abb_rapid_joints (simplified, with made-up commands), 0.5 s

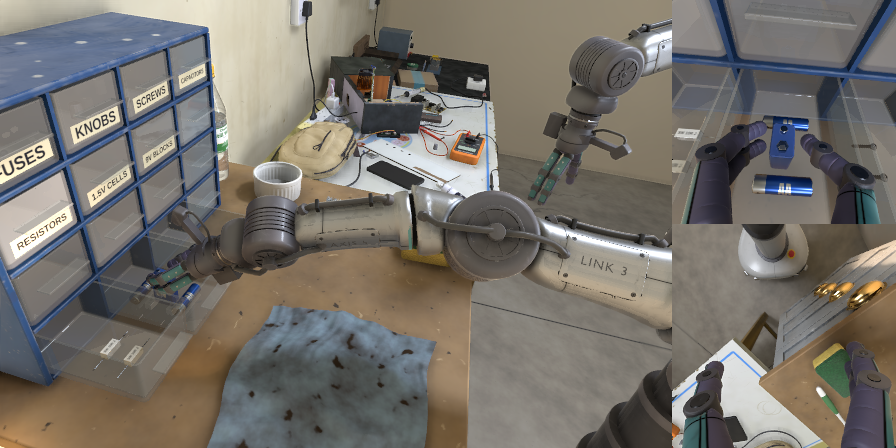R joints 148 -5 56 87 -24 -72 -29, 273 45 149, 0 0 -100, 0 100 0, 83, tips 0 -50 96, 8 49 97, -8 49 97. L joints 100 26 -47 30 68 -24 60, 506 534 61, 67 47 -57, 57 -82 0, 24, tips 0 18 96, 8 -18 97, -8 -17 97. Torso joints 284. Camera 60 675 446, 60 -57 -56, -64 -76 9
T_ROB_R: MoveAbsJ [148.5,-5.5,55.8,86.7,-24.1,-71.8,-29.4], v10, fine, tool0;
T_ROB_R: g_MoveTo 83.2;
T_ROB_R: Set_thumb [0.0,-49.8,96.1];
T_ROB_R: Set_index [7.6,49.0,96.9];
T_ROB_R: Set_middle [-7.6,49.0,96.9];
T_ROB_L: MoveAbsJ [100.0,25.9,-47.2,30.2,68.0,-24.3,60.5], v10, fine, tool0;
T_ROB_L: g_MoveTo 23.8;
T_ROB_L: Set_thumb [0.0,17.6,95.8];
T_ROB_L: Set_index [7.6,-17.6,97.0];
T_ROB_L: Set_middle [-7.6,-17.4,97.0];
Set_torso [283.6];

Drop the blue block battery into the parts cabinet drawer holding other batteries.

T_ROB_R: MoveAbsJ [148.5,-5.5,55.8,86.6,-24.1,-71.9,-29.4], v10, fine, tool0;
T_ROB_L: MoveAbsJ [130.1,18.4,-38.6,68.6,72.6,-14.2,31.3], v400, fine, tool0;
T_ROB_L: g_MoveTo 42.3;
T_ROB_L: Set_thumb [0.0,28.1,95.8];
T_ROB_L: Set_index [7.6,-27.8,97.0];
T_ROB_L: Set_middle [-7.6,-27.8,97.0];
